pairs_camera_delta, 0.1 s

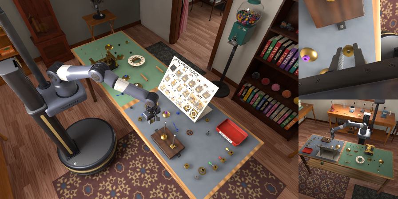R 17 144 1215, 1 65 76, -77 49 -41, 25. Base. Camera 1099, -1 -64 -77

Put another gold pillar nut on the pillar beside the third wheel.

position x=-17 y=-38 z=+7 rotation rx=-0.1 ry=-5.5 rz=-5.8 grip=-8 | base forward=+0 left=+0 turn_left=+0.0
